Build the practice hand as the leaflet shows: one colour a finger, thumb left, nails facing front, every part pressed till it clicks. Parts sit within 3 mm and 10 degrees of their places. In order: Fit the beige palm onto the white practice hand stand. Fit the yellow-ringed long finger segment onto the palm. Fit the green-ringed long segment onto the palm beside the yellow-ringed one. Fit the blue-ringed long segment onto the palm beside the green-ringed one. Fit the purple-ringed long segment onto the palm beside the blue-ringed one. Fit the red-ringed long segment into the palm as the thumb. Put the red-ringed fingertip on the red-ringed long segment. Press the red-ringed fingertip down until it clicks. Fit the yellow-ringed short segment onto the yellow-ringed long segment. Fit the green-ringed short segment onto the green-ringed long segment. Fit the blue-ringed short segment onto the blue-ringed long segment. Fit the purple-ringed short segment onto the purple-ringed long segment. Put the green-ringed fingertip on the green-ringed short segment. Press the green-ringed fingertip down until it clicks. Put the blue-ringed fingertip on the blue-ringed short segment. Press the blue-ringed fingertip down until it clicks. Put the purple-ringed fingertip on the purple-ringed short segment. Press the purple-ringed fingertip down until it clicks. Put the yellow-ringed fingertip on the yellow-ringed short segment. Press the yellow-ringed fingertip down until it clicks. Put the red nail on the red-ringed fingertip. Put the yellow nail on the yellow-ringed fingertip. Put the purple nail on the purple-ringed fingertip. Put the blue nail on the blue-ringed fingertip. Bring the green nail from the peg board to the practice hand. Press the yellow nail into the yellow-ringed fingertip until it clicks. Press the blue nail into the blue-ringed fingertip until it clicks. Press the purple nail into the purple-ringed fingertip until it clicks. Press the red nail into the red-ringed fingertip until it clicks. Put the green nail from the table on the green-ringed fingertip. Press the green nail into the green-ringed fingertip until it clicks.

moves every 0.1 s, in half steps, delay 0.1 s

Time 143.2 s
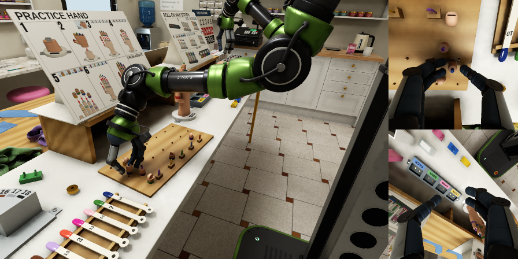C527 R535542536500600501539500408045t500469646i512531647m488531647e600526469 L454602383500600500444500417025t500521645i512479647m488480646e542524367

Lt500496500i500504500m500504500
Li500505500
Lt500496500i500505500m500504500
Lt500496500i500505500m500504500
Lt500496500i500505500m500504500
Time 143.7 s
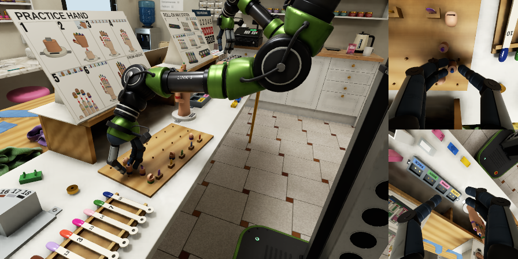C527 R535542536500600501539500408045t500469646i512531647m488531647e600526469 L454602383500600500444500417016t500517645i512484647m488484646e542524367

Lt500496500i500505500m500504500
Lt500496500i500505500m500505500
Lt500501500i500500499
Li500500499m500505500
Lm500505500
